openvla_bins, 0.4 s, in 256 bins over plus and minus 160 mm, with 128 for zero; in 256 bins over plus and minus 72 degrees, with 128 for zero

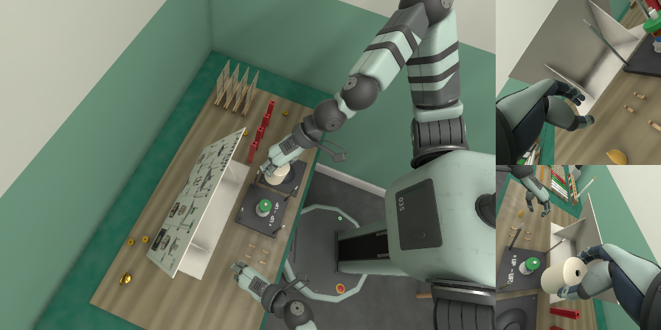R 82 7 671, -8 37 92, -89 39 -23, 52, tips 13 4 105, 20 69 105, 5 69 105, -8 35 47. L -12 304 710, -34 19 92, 76 63 15, 30, tips 12 -18 105, 20 -60 106, 6 -60 106, -8 -34 55. Base. Camera 880, 8 -38 -92

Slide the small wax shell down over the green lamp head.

118 186 152 130 121 113 117 128 128 128 128 128 128 128 128 128 128 128 128 128 129 128 128 128 128 94 128 128 128 128 128 128 128 128 128 128 128 128 128 128 128
